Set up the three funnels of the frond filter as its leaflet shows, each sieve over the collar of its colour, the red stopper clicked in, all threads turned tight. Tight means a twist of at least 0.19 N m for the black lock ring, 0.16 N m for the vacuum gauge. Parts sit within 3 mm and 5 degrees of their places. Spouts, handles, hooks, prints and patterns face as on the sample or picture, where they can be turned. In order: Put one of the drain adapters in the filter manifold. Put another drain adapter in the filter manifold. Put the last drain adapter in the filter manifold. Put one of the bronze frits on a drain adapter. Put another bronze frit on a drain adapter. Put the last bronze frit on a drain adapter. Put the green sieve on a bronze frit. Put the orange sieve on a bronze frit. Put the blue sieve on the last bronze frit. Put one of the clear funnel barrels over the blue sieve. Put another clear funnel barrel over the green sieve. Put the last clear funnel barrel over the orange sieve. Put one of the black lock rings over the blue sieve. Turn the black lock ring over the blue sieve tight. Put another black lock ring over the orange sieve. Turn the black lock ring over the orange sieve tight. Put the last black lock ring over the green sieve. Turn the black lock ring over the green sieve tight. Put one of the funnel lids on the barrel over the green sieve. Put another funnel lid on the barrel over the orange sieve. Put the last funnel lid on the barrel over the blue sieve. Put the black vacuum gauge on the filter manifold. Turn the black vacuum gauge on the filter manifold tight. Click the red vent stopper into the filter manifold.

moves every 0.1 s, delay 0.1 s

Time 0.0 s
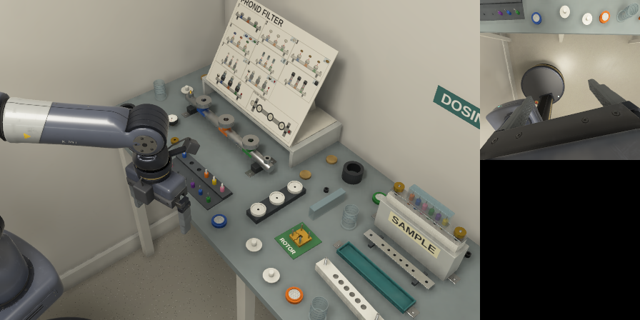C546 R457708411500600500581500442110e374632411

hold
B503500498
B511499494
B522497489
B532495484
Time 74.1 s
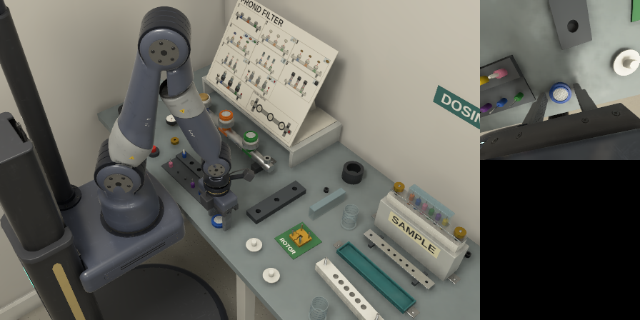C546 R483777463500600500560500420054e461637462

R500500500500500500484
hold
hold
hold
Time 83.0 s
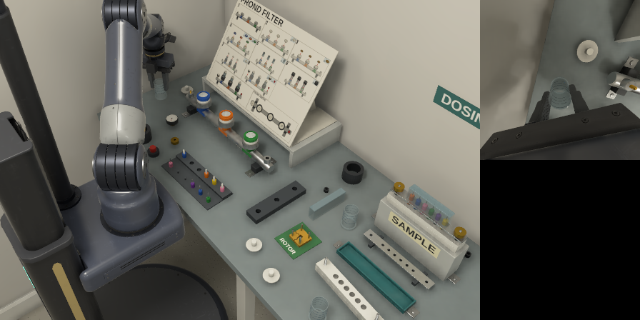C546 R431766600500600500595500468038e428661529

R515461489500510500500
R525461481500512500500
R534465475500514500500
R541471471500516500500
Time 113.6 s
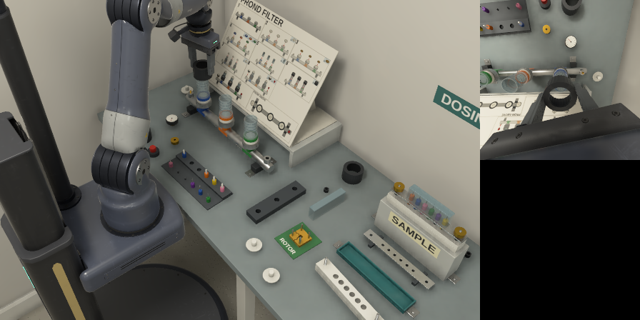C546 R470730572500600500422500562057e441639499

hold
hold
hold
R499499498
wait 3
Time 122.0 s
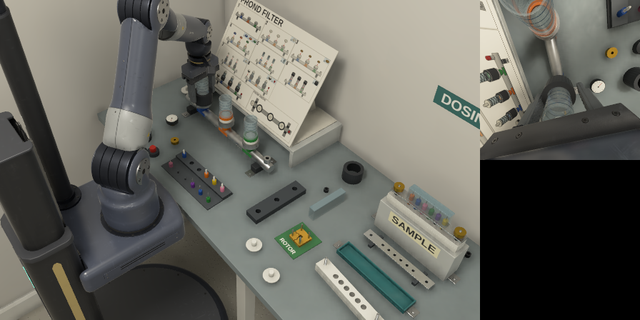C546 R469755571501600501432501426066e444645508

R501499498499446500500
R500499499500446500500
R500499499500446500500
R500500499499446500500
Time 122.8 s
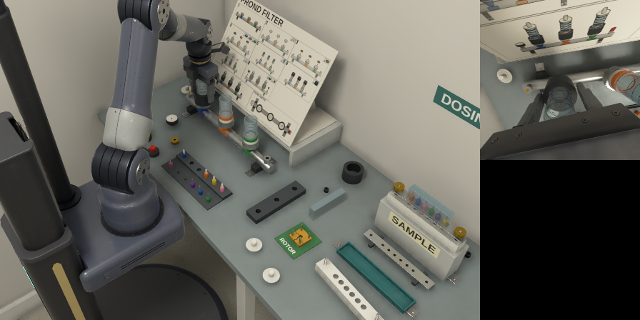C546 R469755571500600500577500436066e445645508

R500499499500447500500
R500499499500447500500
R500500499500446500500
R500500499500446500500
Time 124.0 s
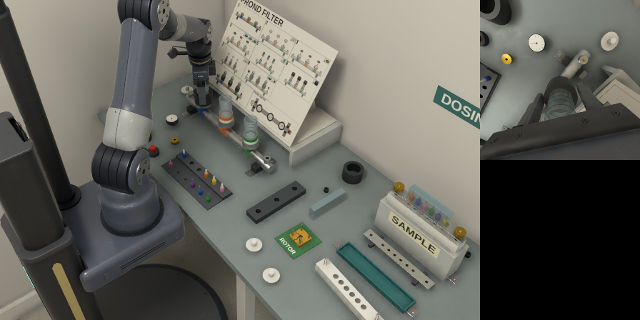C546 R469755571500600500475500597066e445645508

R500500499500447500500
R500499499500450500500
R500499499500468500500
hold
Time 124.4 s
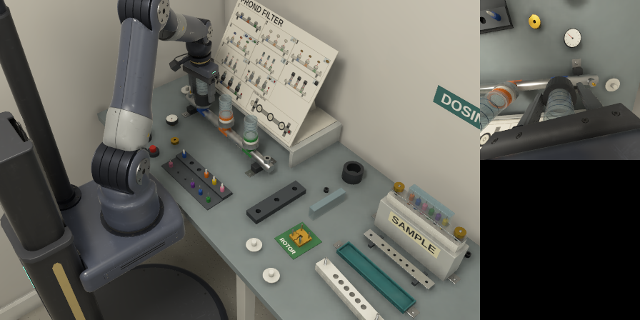C546 R469755571500600500422500563066e445645508

hold
hold
R501499498500503500484
R501499498500509500500
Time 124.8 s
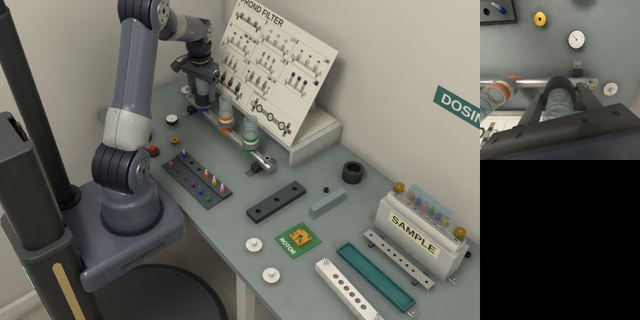C546 R469755571500600500421500561064e445645508

R500500499500527500500
R500500499500545500500
R500500499500552500500
R500500499500554500500
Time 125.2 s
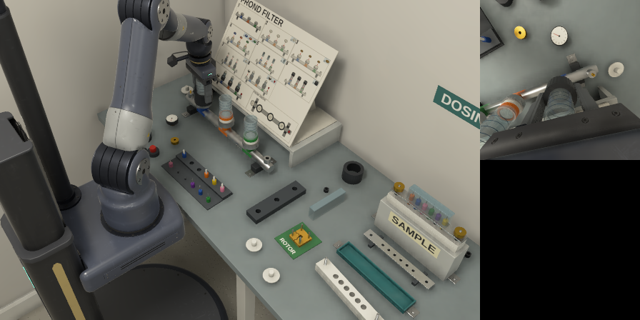C546 R469755571500600500466500594058e445645508

R500500499501554500500
R500500498501554499500
R500500498500554499500
R500500498501553500500
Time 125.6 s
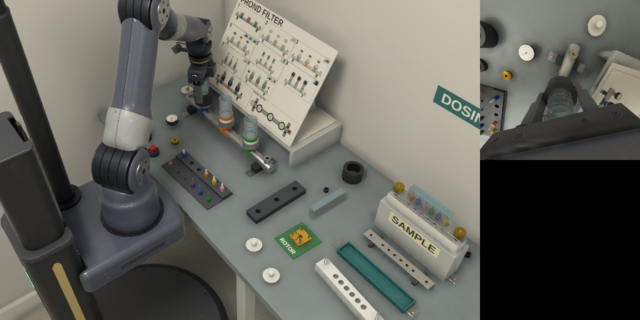C546 R469755572500600500536500593058e445645509

R500500498501554500500
R500500497501555500500
R500500497501555499500
R499500497500555499500
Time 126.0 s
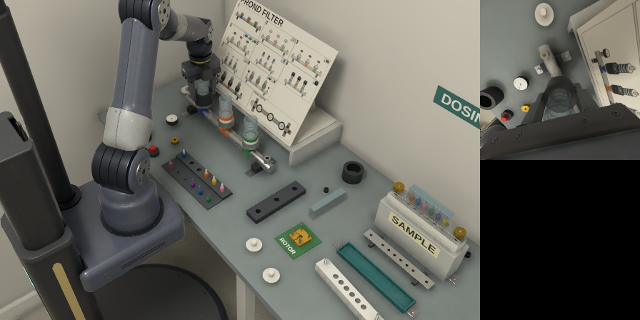C546 R469755572500600500596500529058e445646509

R499500497500555499500
R499500497500554499500
R499500497500554499500
R498500497500554499500
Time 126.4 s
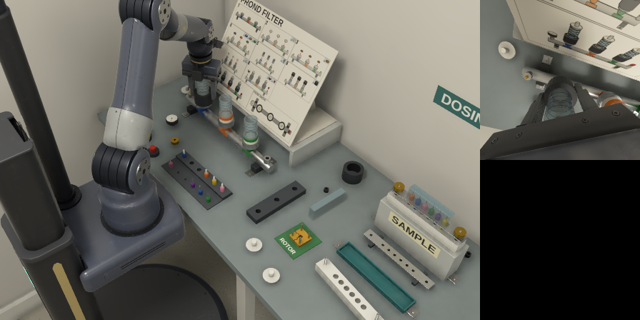C546 R469755572500600500591500459058e445646509

R498500497500554499500
R498500497500554499500
R498500497500553500500
R497500497500554500500
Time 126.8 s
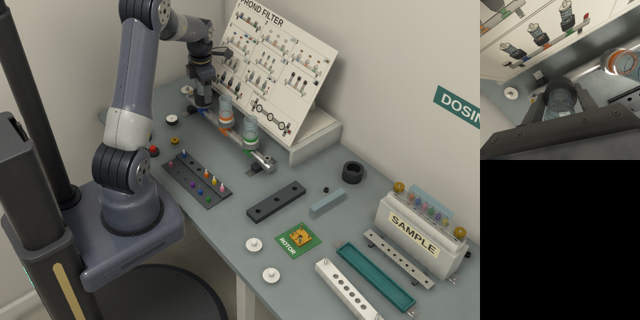C546 R469755572500600501533500406058e445645509

R497500498500554500500
R497500498500554500500
R497499498500554500500
R497499499501554500500
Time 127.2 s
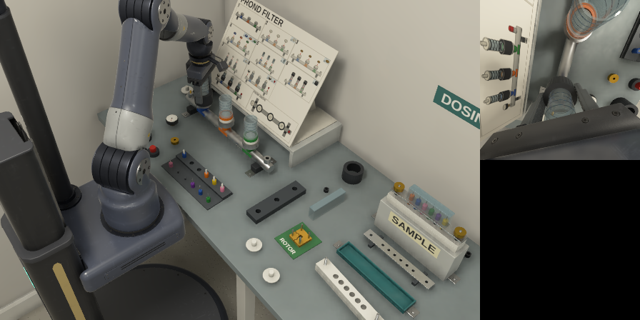C546 R469755571500600500445500417058e445646509

R497499499501554500500
R498499499501553500500
R498499499501554500500
R498499500501551500500
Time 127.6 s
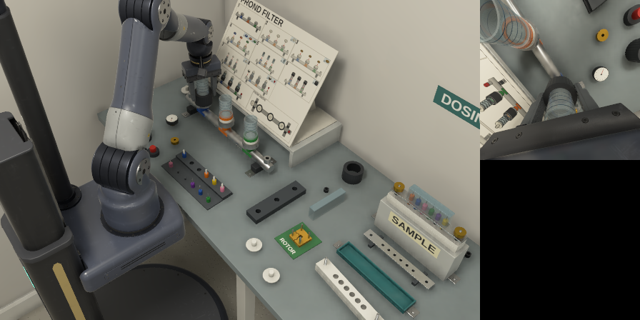C546 R469756571500600500404500472058e445646509

R498499500501532499500
R498499500501511499500
hold
hold
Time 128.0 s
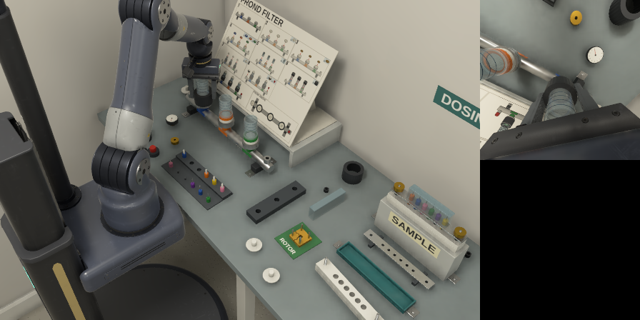C546 R469756571500600500401500511058e445646509

R500499499500500500500
hold
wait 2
R499499499500493499510
R499499500501484499508
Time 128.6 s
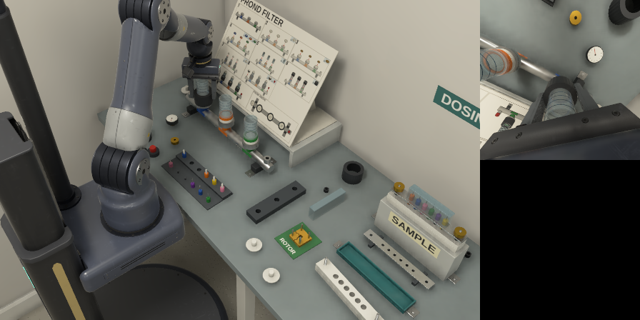C546 R469756571500600500400500508058e445646509

R499499500500469500500
R499499499500454500500
R500500499500447500500
R500499499500447500500
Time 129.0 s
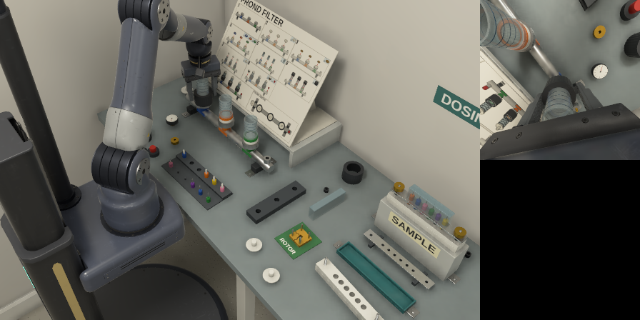C546 R469755571500600500409500458066e445645509

R501499499500447500500
R500499499500446500500
R500500498500446500500
R500500499500446500500
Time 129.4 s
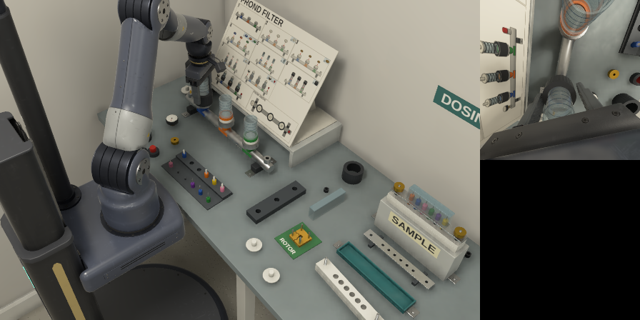C546 R469755571500600500466500406066e445645509

R500499499500446500500
R500499499499447500500
R500499499499447500500
R500500499500446500500
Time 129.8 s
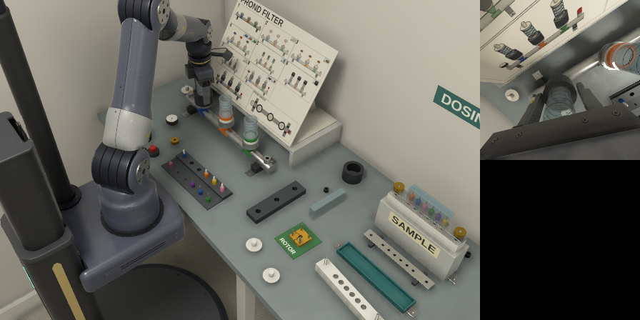C546 R469756571500600500546500411066e445645509

R500499499500447500500
R501499498500446500500
R501499499500446500500
R500499499500446500500
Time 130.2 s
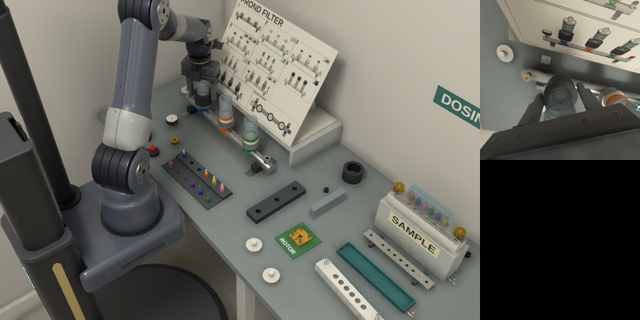C546 R469755571500600500598500482066e445645508

R500499499500447500500
R500500499499447500500
R500500499499446500500
R500499499500447500500
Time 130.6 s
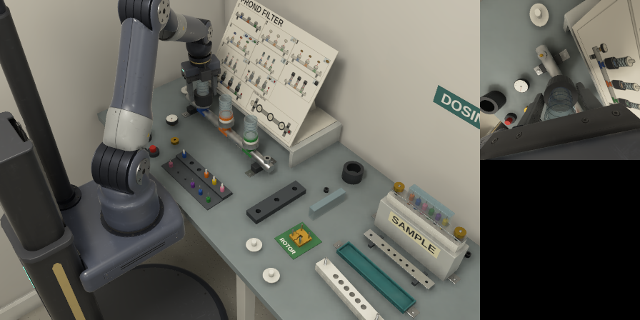C546 R469756571500600500581500558066e445646509

R500499499500447500500
R500499499500447500500
R500499499500447500500
R500499498500447500500
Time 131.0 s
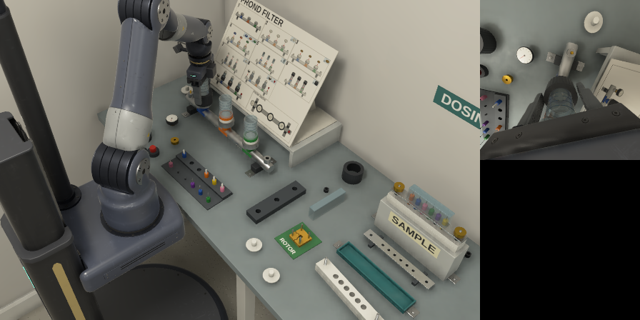C546 R469755571500600500514500599066e445645509

R500500498500446500500
R500500499500446500500
R500499499500447500500
R500499499500449500500
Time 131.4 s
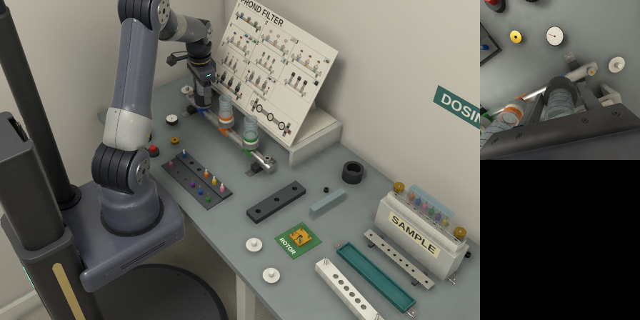C546 R469756571500600500438500579066e445645508

R500499499500468500500
hold
hold
hold
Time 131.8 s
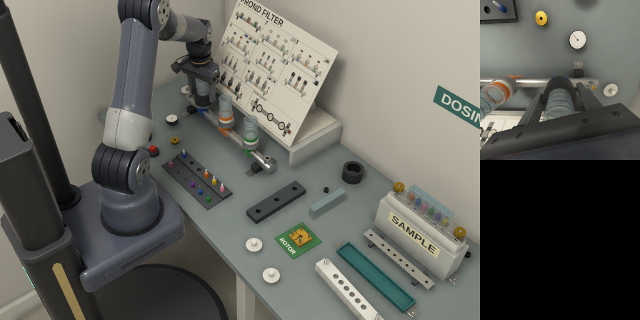C546 R469756571500600500419500558066e445645508

R500499499500503500484
R500499499500509500500
R500500499500527500500
R500500499500544500500
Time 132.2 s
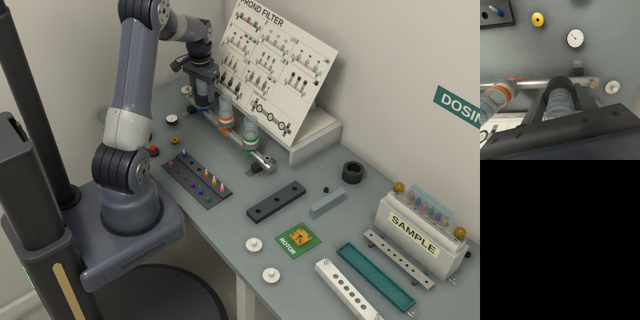C546 R469755571500600500431500573057e445645509

R500500499501553500500
R500500499501555500500
R500500499501555500500
R500500499501554500500
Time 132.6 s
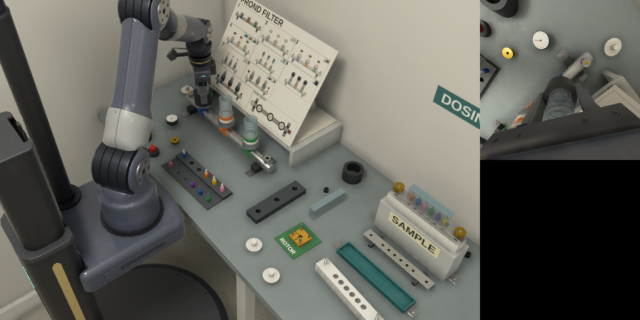C546 R469756571500600500505500600057e445646509

R500500498501554500500
R500500498501554500500
R500500498501554499500
R500500497501555499500
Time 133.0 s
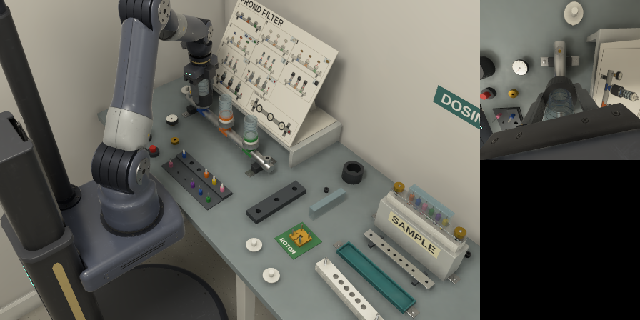C546 R469756572500600500569500573057e445646509

R500500497501555499500
R499500497501553499500
R499500497501553499500
R499500497500554499500
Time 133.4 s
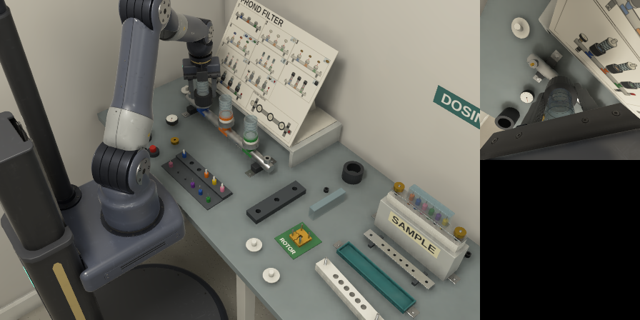C546 R469756572499600500600501500057e445646509

R499499497500555499500
R498499497500554499500
R498499497500555499500
R498499497500555499500
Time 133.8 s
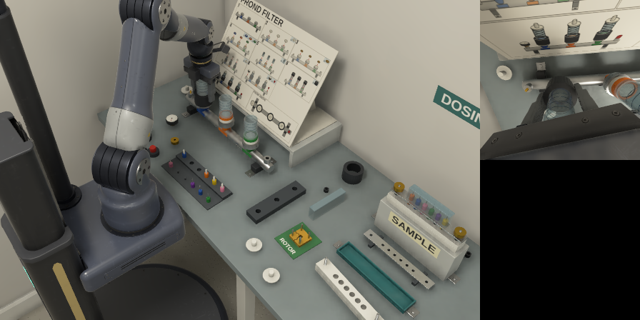C546 R469756572500600501568501426057e445646509

R498499497500554499500
R497499497500554500500
R497499498500554500500
R497499498500554500500
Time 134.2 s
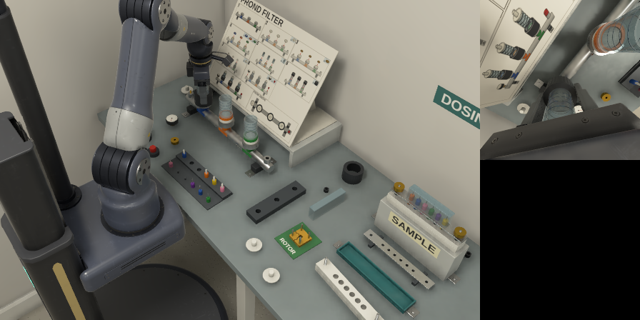C546 R469756571500600500492500400057e445646509

R497499498500553500500
R497499499500554500500
R497499499500554500500
R498499499501553500500
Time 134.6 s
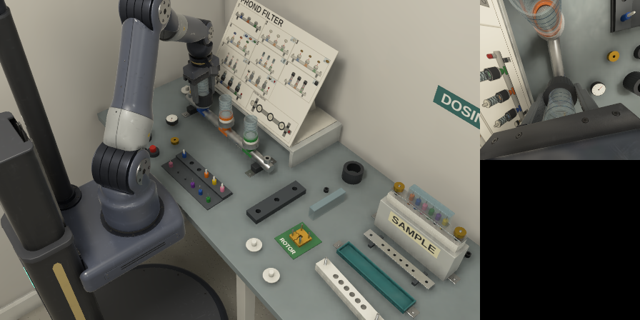C546 R469756571500600500423500437057e445646509

R498499499501554500500
R498499500501551500500
R498499500501532499500
R498499500501512499500
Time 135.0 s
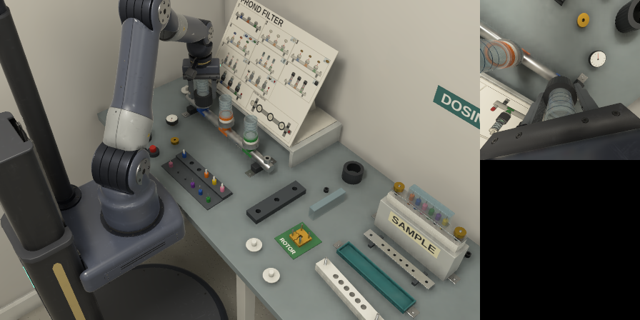C546 R469756571500600500400500506057e445646509

hold
hold
R500499499500500500500
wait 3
R499499499500493500510
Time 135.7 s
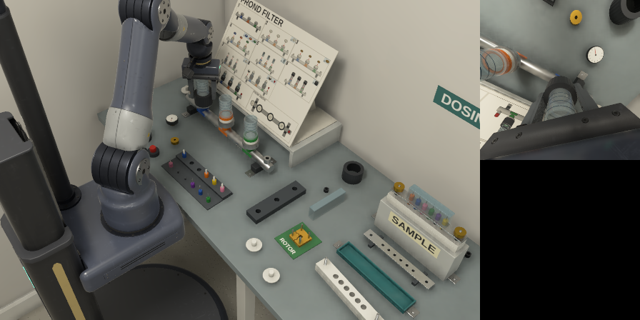C546 R469756571500600500401500511057e445646509

R499499500500485500509
R499499500500472500500
R500499499500459500500
R500499499500453500500
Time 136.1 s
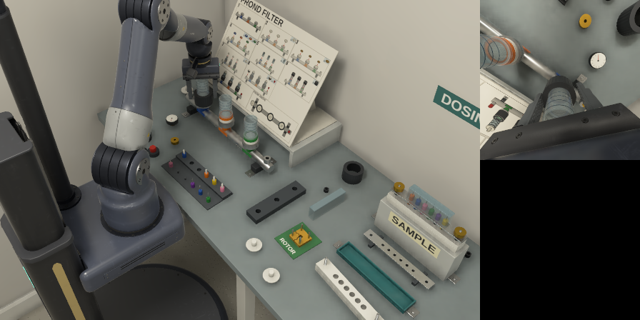C546 R469756571500600500401500488066e445646509

R500500499500453500500
R500500499500452500500
R500499498500453500500
R500499499500451500500
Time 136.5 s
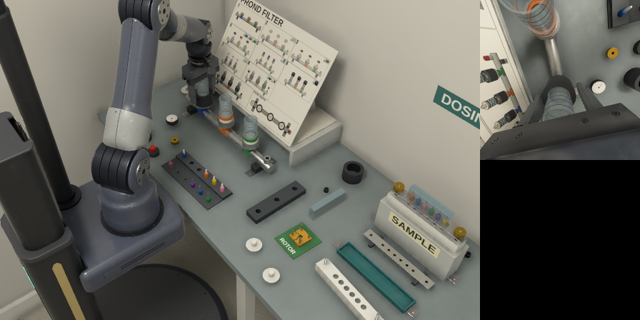C546 R469756571500600500432500427066e445646509

R500499499500452500500
R500499499500452500500
R500499499500452500500
R501500499500452500500
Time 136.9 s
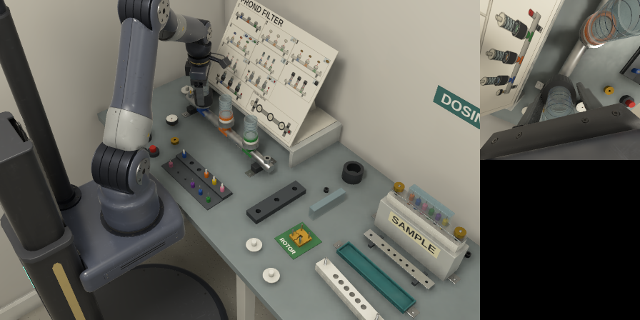C546 R469756571500600500498500400066e445645509

R501500499499452500500
R500499499499452500500
R499499499500456500500
R500499498500472500500
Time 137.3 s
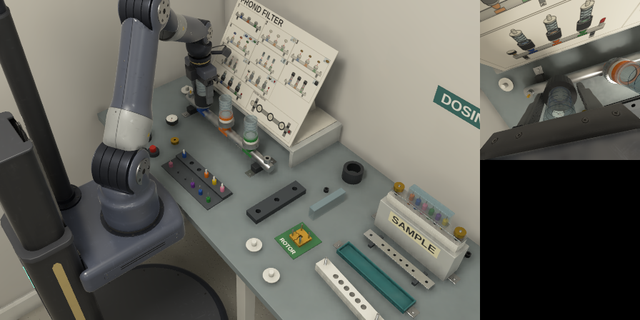C546 R469756571500600500571500430066e445646509

hold
hold
hold
R500499499500503500484
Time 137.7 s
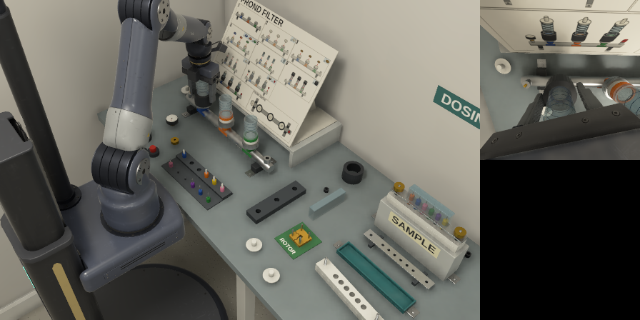C546 R469756571501600500582500442066e445645509

R500499499500509500500
R500500499501526500500
R500500499501543500500
R500500499501552500500
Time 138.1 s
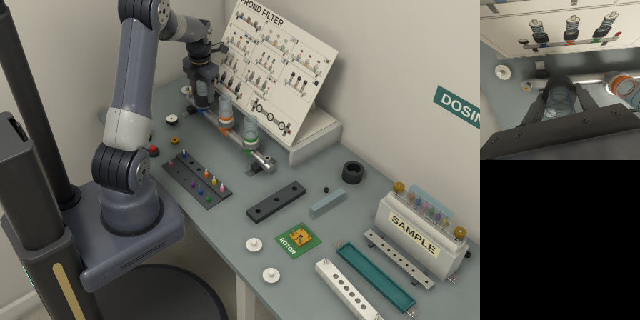C546 R469756571501600500563500422058e445646509

R500500499501553500500
R500500499501553500500
R500500499501552500500
R500500498501553500500
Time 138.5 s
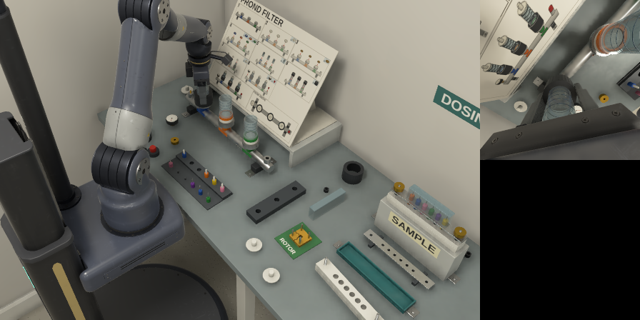C546 R469756571500600500499500400058e445646509

R500500498501551500500
R500500498501542500500
R500500497501531499500
R500500497501518499500
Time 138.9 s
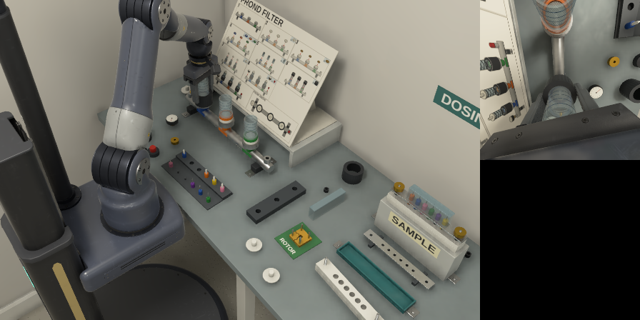C546 R469756572500600499433499426058e445646509

hold
hold
R500499499500500500500
hold
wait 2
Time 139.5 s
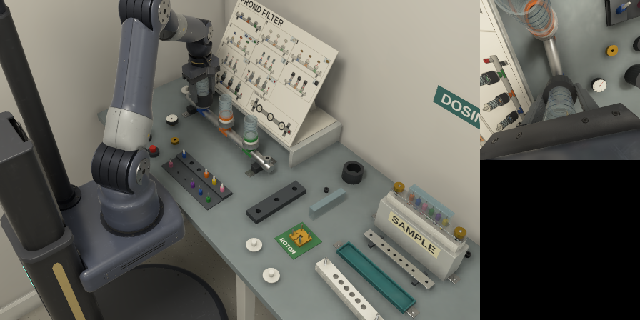C546 R469756572500600500423500436058e445646509

R500499499500500500513
hold
hold
hold
hold
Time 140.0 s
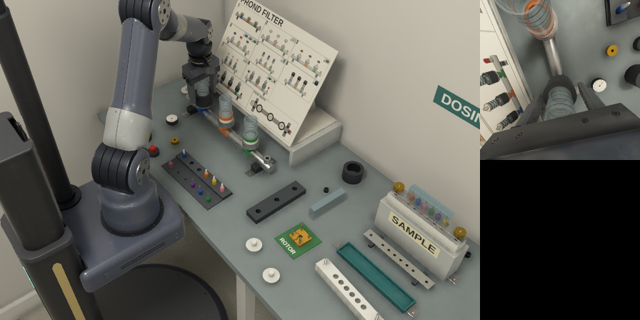C546 R469756572500600500423500436071e445646509

R500494498500501500500
R499487497500502500500
R499474498
R499463499501499500500
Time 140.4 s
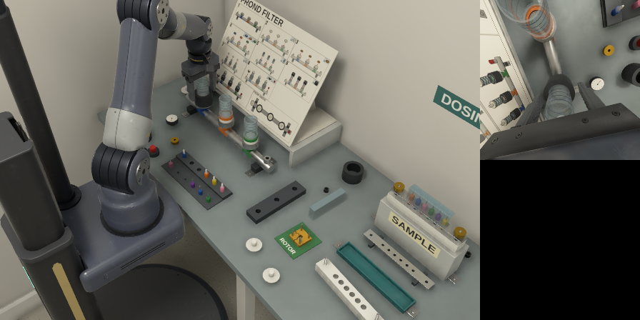C546 R469752571500600500422500437071e444645508

R496461497500491500500
R492465494500483500500
R483477490500475500500
R474489485500469500500
